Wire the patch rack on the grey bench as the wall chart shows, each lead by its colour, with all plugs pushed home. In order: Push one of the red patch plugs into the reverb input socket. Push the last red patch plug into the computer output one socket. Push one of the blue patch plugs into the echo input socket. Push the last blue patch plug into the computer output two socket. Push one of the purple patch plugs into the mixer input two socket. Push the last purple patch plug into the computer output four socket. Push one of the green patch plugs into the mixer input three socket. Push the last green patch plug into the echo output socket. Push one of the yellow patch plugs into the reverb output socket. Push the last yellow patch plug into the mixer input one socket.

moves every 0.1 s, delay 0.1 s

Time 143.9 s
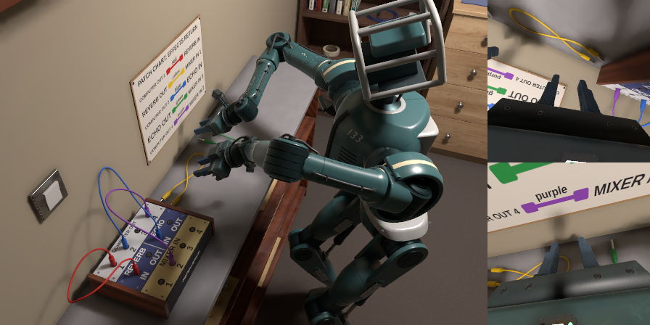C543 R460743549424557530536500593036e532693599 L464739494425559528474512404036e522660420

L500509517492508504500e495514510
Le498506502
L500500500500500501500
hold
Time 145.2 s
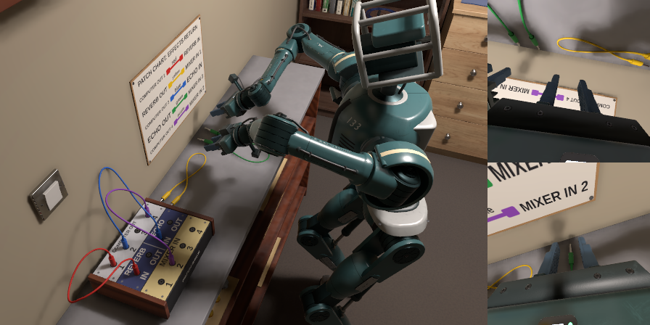C543 R479743583430557542552500586036e562693623 L475742535430558542448500414036e518664456

B490483463
B495492481
hold
hold
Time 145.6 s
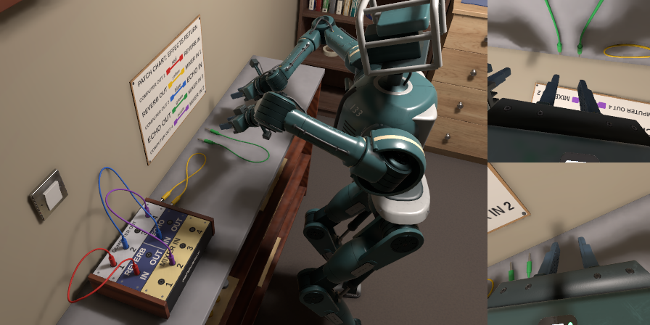C543 R492743601434557548559500581036e575693630 L484742553434558548441500419036e519664467

hold
hold
hold
hold
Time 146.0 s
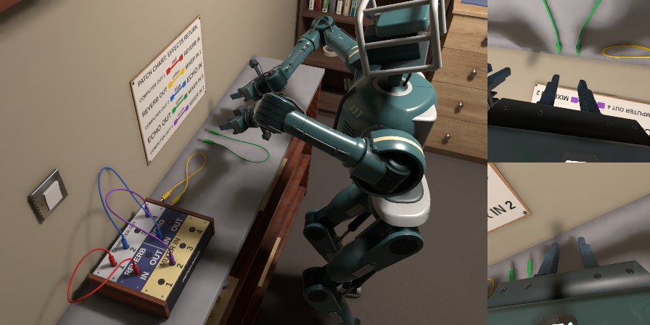C543 R492743600434557548559500581036e575693630 L483742552434558548441500419036e519664466

L488504505500500500496e494515498
L476509510e491526499
L468515513e491533501
L468517514e494533506
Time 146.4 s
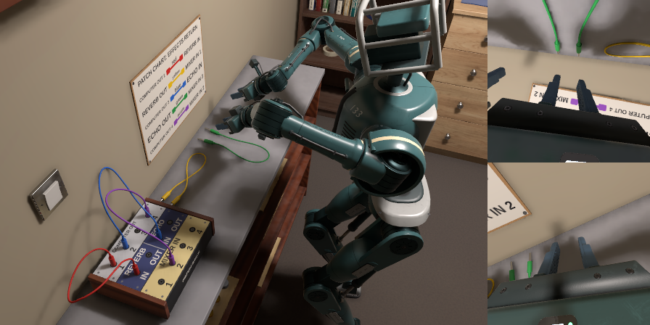C543 R492743600434557549559500581036e575693630 L478744554434558548441500419032e517670466

L474521511e495536505
L482523507e497532505
L490523503e499524505
L497520501e500517504
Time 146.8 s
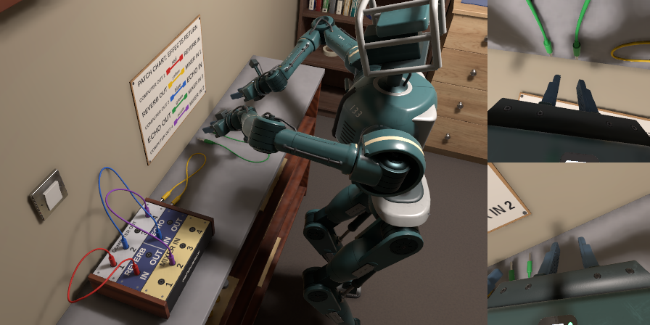C543 R492743600434557549559500581036e575694630 L467753559434558548441500419032e515684468

L501512501e500510502
L501504500500500501500e500504501
L500500500e500501500
Le500501499
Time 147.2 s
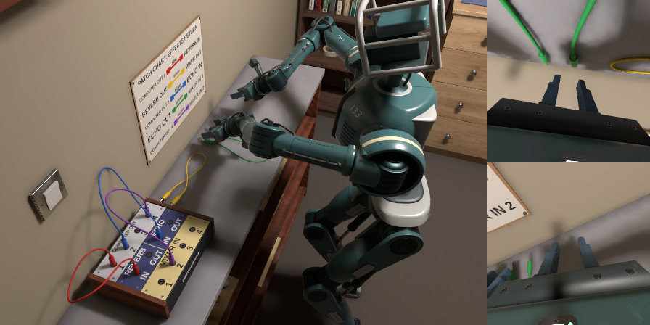C543 R492742600434557549559500581036e575694630 L466758559434557548441500419032e515689469

hold
L500501500
Re500499500 L500506499500496500500e500511501
L500513499501492500500e501523503
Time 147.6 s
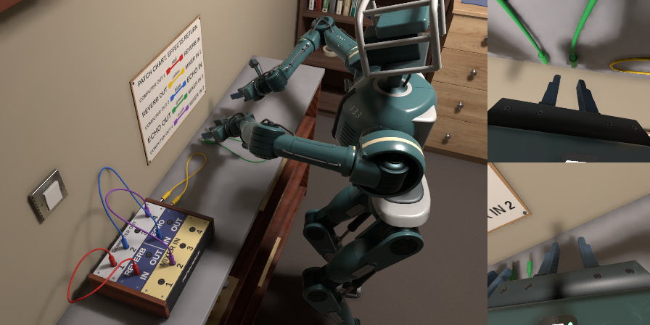C543 R492743600434557549559500581036e575694630 L466758559434557548441500419032e515689469

L501517499501493500500e502523504
L500516499
L500511500
L500507500
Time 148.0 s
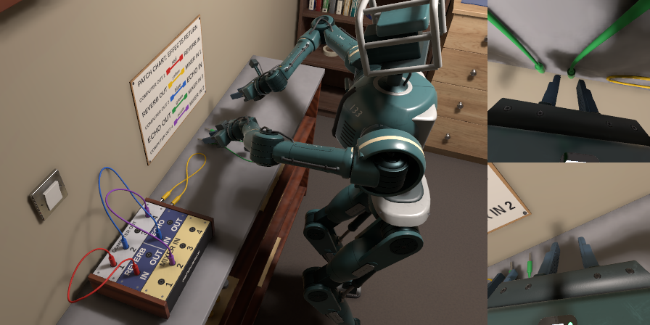C543 R492743600434557549559500581036e575693630 L466765559430557543448500415032e515698470

L501506500
L500505500
hold
L500501500
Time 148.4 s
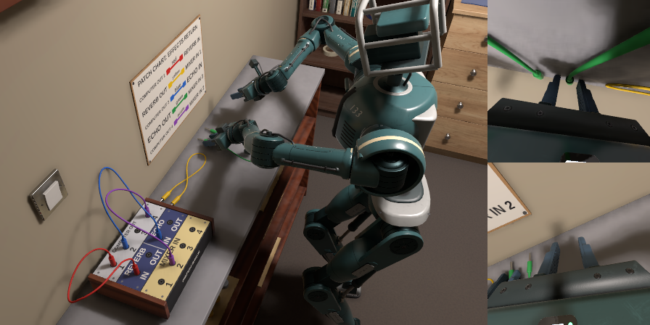C543 R492743600434557549559500581036e575693630 L466767559430557543448501415032e516699470

L500501500499500500468
hold
hold
hold
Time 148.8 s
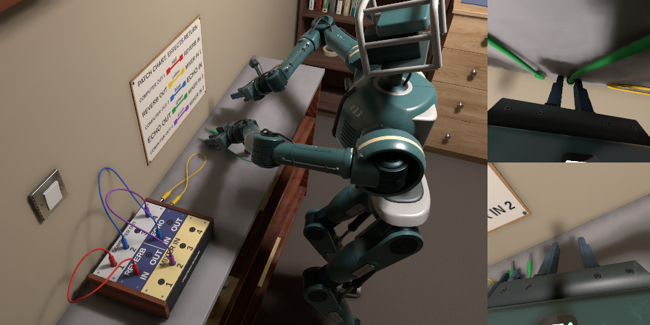C543 R492743600434557549559500581036e575693630 L467767559430557543448500415016e516699471

hold
hold
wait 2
R491500487 L496491493500502500500
R481500474 L493482484500505500500
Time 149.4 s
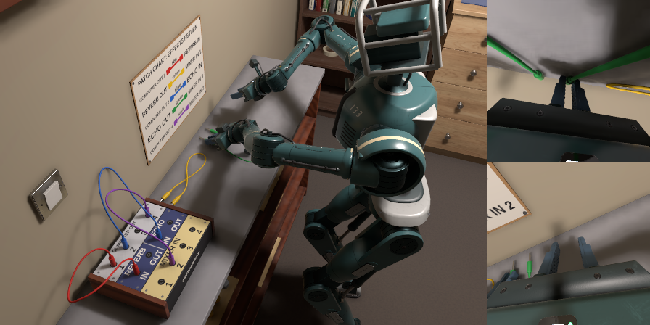C543 R492743600434557549559500581036e575693630 L467767559430557543448500415013e516699471

R473500463 L489483473500510500500
R469501458 L487491465500515499500
R468505456 L486496464500515499500
R470511459 L488498468500513500500
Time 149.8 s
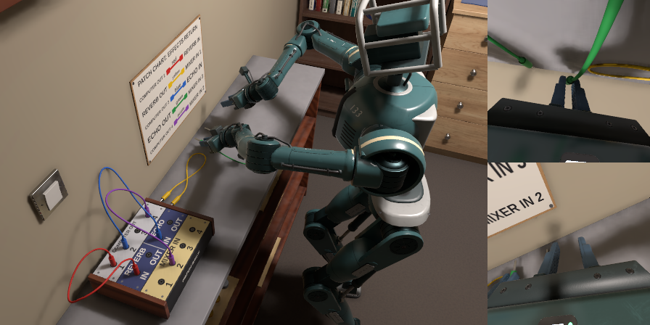C543 R481743586434557549559500581036e557695621 L462761548437557552437500423013e511692457

R479520470 L491498474500510500500
R488527482 L493499480500507500500
R495529493 L495499489
R498524498
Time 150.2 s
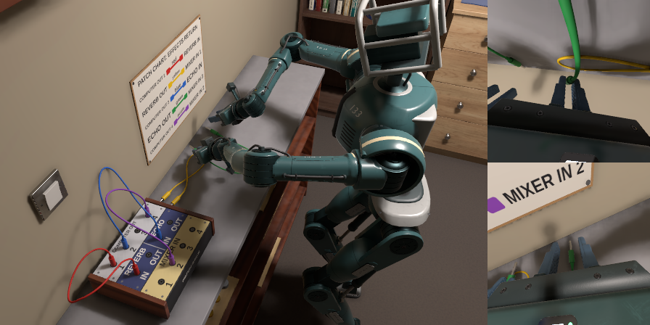C543 R472751573434557549560500580036e544700609 L458760537445557561426501433013e510689444

R500514500
L500500500
hold
hold
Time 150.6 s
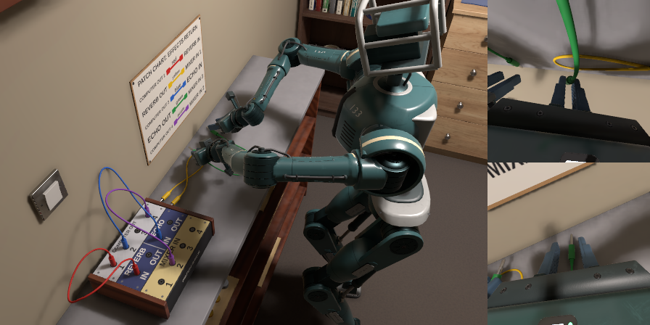C543 R471757572434557549559500581036e544703607 L458760536446557562425500434013e510689443

R498507501e498500498
R497515502
R497517502500500499500
R499514501
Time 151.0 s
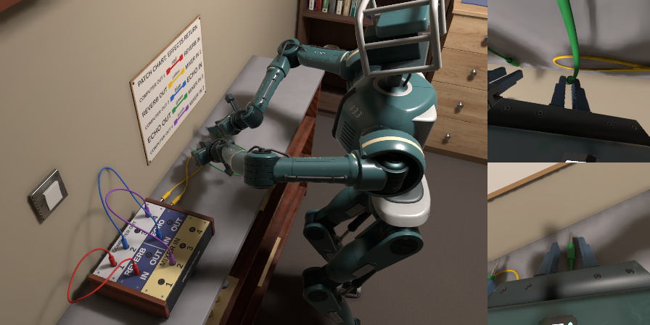C543 R470761573434557549559500580036e543704607 L458760536446557562425500434013e510689443

R500510500
R500507500
R500506500
R500505500
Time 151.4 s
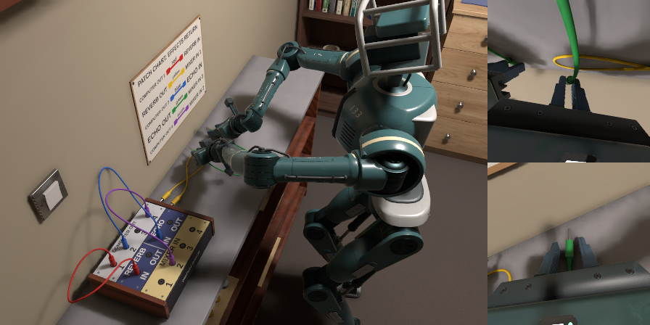C543 R470765573434558549559500581036e543706606 L458760536446557562425500434013e510689443

R500503500
hold
hold
R500503500500500500465
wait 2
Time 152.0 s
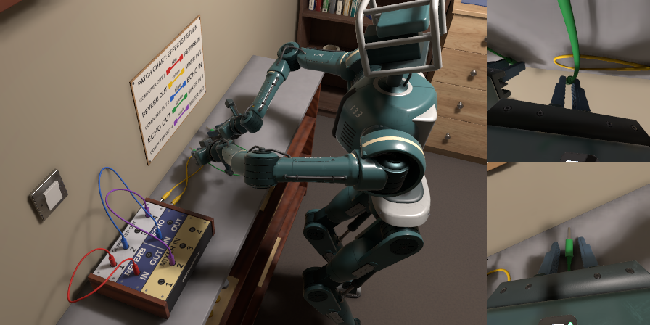C543 R470766573434557549559500580036e543707606 L458760536446557562425500434013e510689443

hold
hold
hold
hold
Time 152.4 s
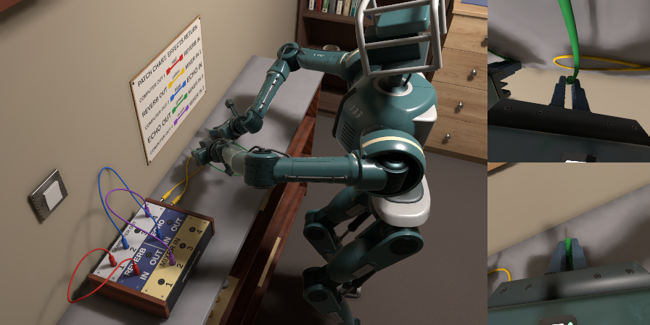C543 R470766573434557548559500581013e543707606 L458760536446557562425500434013e510689443

hold
L501484498501499499500
L502467495502497497500
L504455491505491491500
L506451490509484485500
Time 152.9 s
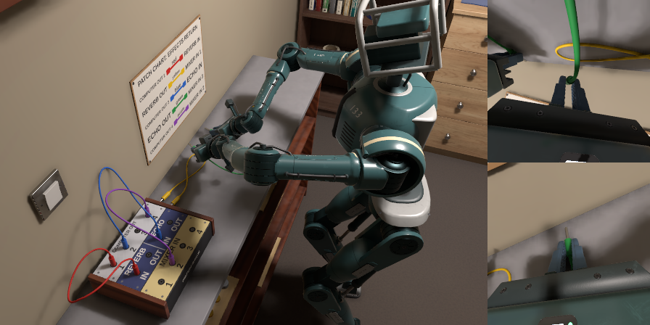C543 R470766573434557548559500581013e543707606 L458753535445557561427503432013e511683441

L508447489513479481500
R500500502 L509446489516475478500
R501486503499500499500 L508447489517473477500
R502468505497501501500 L506449490517472478500
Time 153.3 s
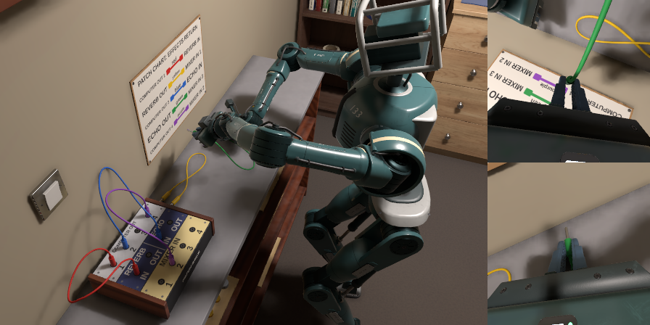C543 R470766573434557548559500581013e543707606 L461731530444561556454533417013e516664437

R503451507491504503500 L505450489517471478500
R505444509486507505500 L503454487518471479500
R505442511481510507500e519477521 L500460483518470480500
R505441512478511507500e521476521 L497464478518470481500
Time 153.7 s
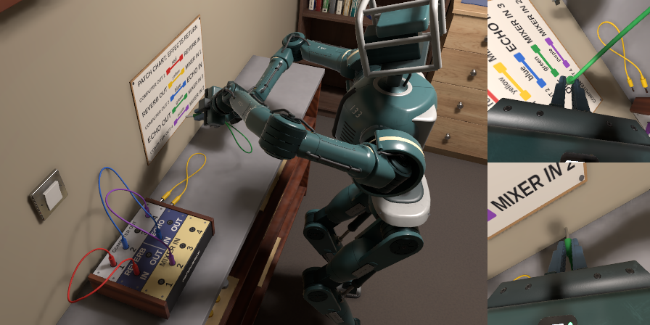C543 R472747576434561545563512577013e548699613 L464710525443567547505561421012e521653431

R504440512476512507500 L494469474518469482500e510489487
R504441510474514507500 L491475471518469483500e509491488
R503440507473515506500 L488480469518469484500e508493487
R503441501472516505500 L487486466518468484500e507497487
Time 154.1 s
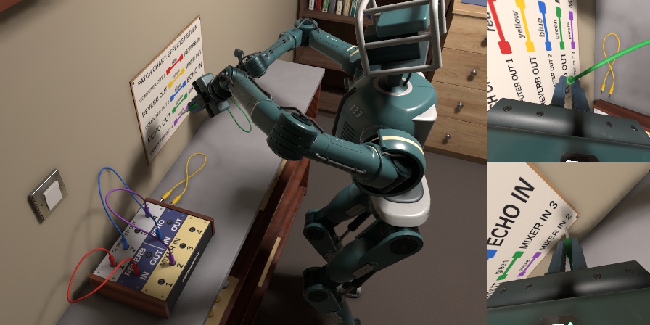C543 R474722580434567534572544554013e557690621 L461696514442571539554570453012e525649426

R501445485471518505500 L486490464517468485500e506498487
R500451470469519504500 L485492462517468487500e505499487
R497463456468520502500 L484493460518467488500e505500487
R494474448468521500500 L483493458518466488500e506500487
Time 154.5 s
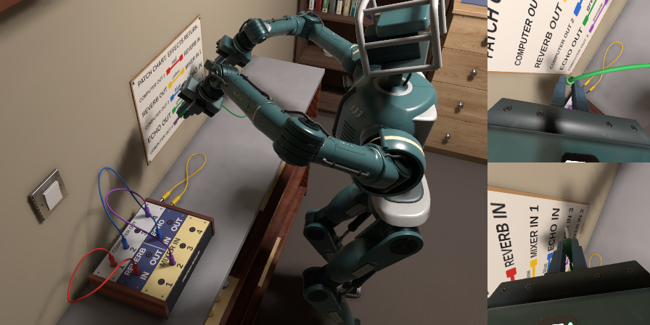C543 R475698575436574519576564510013e555683619 L455691499442576530580560503012e528648420

R493482444468522499500 L483494457518466489500e506500488
R493485444468523498500 L484495455518466490500e506501487
R493487443469523496500 L484495451518466491500e506502486
R493488441469523495500 L484495448518466492500e506502486
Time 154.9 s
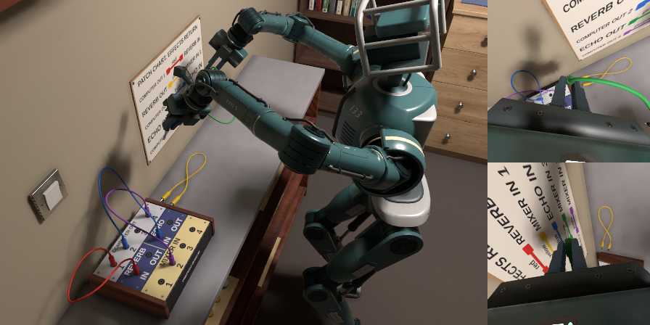C543 R472688549441580500569551449013e539679602 L447689478442579519569535563012e531648412

R493488439471523494500 L484495444517466493500e506503485
R493489437473521493500 L485495443516467494500e506504485
R494490437476519493500 L486496443514470496500e506505486
R495491439480516493500 L487497445512475497500e505506487
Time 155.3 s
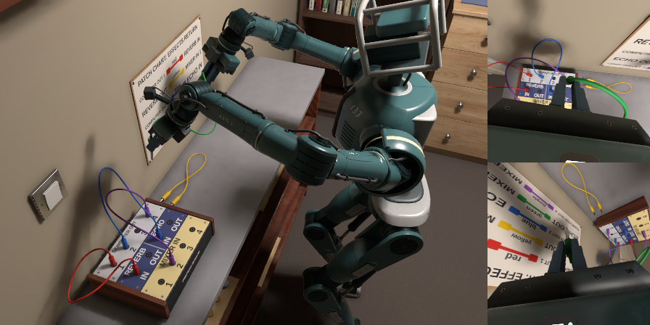C543 R469684526445583486553521418013e532678588 L441687457443581512537513592012e533649407

R497492446488510496500 L489497450507484498500e504506488
R498494454494504499500 L491498457503493499500e503507489
R499496464498501500500 L493498466e502507491
R499497473 L495498475e501505494
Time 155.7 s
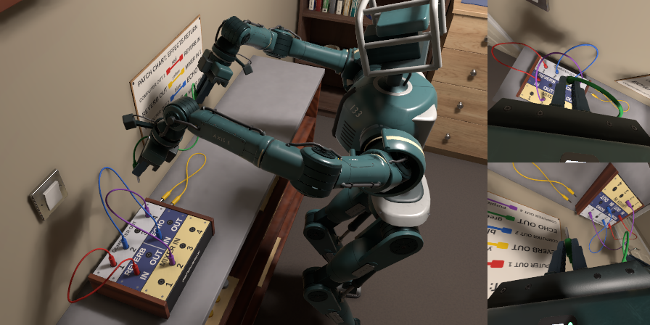C543 R467681502448583478539500408013e527674570 L436686436443582507512500599012e535652402

R499498485 L497499486
hold
hold
hold
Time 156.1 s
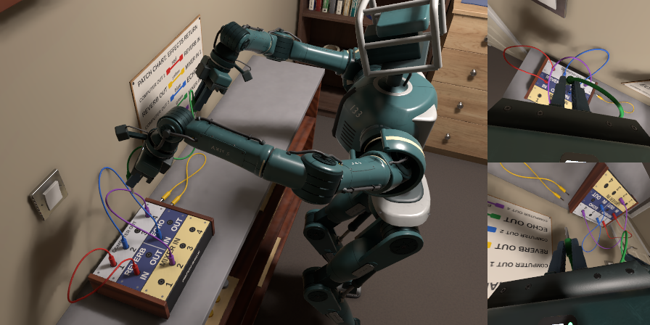C543 R467680494448583478539500408013e526672563 L435685429443582507512500599012e535654400

hold
hold
hold
B501501504
B502504516
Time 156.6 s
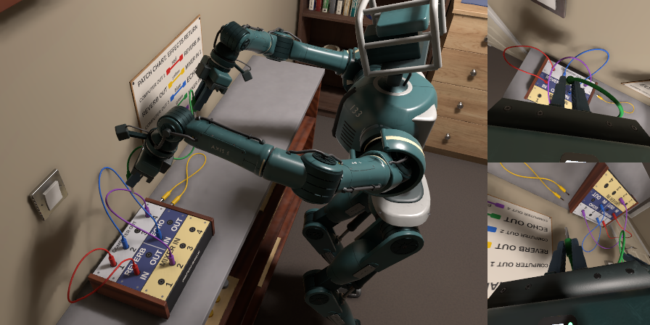C543 R467680495448583478539500408013e526673564 L435685429443582507512500599012e535654400

B504508534
B506511550
B507513560
B507513560
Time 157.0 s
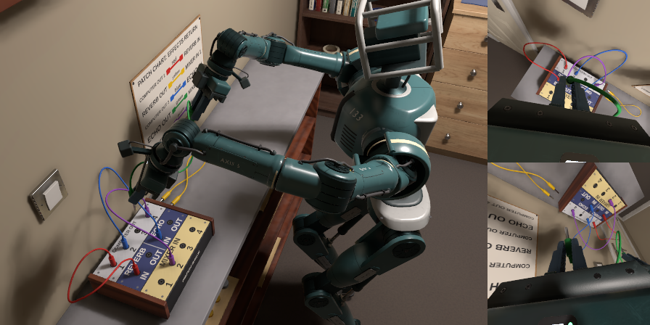C543 R466680479451583473548500412013e519673553 L440685411443582501503501600012e542654391

B507512554
B505509541
B503505524
hold
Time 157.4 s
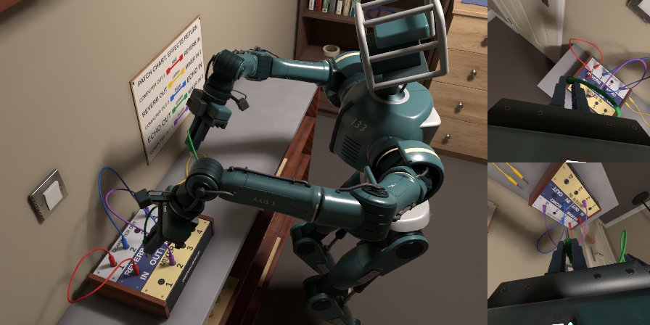C543 R467680452455583466561500421013e508672534 L452685380443582493488500599012e557654378

hold
hold
hold
hold
